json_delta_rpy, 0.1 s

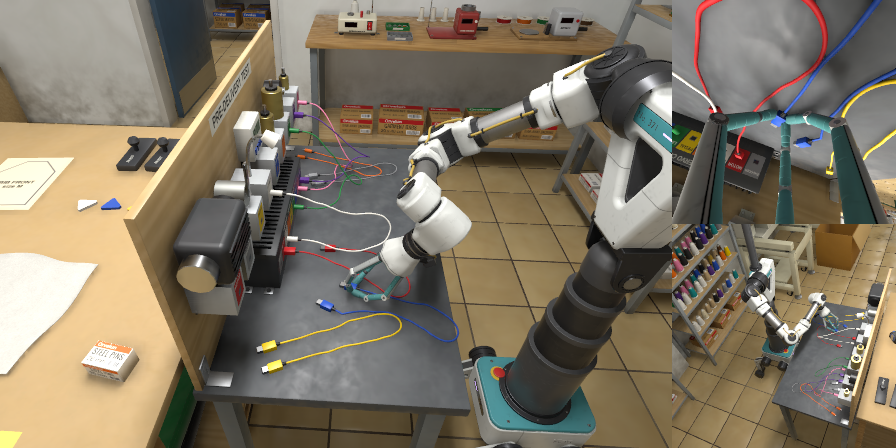R 543 -7 12, 56 -15 -82, 26 97 0, 10, tips 0 -18 199, 4 6 197, -5 6 198. Base. Camera 561 629 740, 3 -77 -64, -100 -4 1

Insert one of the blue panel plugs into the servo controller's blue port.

{"arm": {"position": {"x": 0.4, "y": -0.3, "z": 7.6}, "grip": 0.00}}
